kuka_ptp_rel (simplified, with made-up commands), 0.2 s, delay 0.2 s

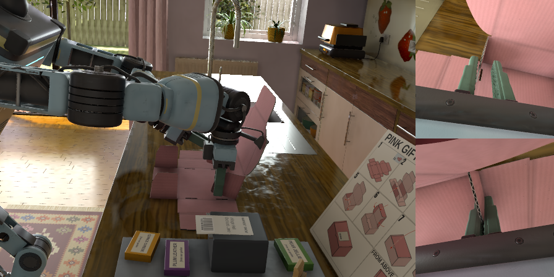R joints 121 22 -98 61 95 -85 39, 640 -181 820, -5 -1 -100, 0 -100 1, 2. L joints 106 12 -91 98 14 -90 90, 624 1 867, 87 6 -49, 5 -100 -4, 22. Torso joints 342. Base. Camera 542 -1144 1270, 6 95 -32, 100 -5 7

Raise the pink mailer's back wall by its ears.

R: PTP_REL {A1 -0.04, A2 2.63, A3 -1.71, A4 6.63, A5 -6.40, A6 5.01, A7 6.12}
R: GRIP(0.0)
L: PTP_REL {A1 0.77, A2 4.27, A3 2.69, A4 5.40, A5 7.27, A6 0.98, A7 -3.42}
